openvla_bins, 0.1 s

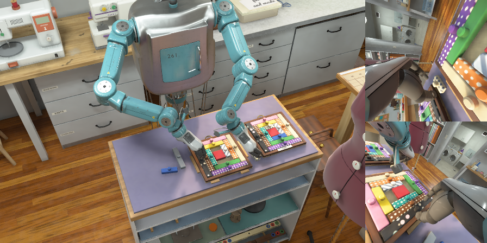R 69 135 1563, 24 56 79, 68 49 -55, 22, tips 15 21 124, 16 73 125, 7 44 74. L 320 131 1593, 54 39 74, -43 -63 64, 23, tips 15 -21 124, 15 -73 125, 7 -44 74. Base. Camera 1293, -3 -70 -71

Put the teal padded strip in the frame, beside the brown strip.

123 129 127 120 116 125 57 128 128 128 128 128 128 128 128 128 128 128 128 128 128 128 61 128 128 128 128 128 128 128 128 128 128 128 128
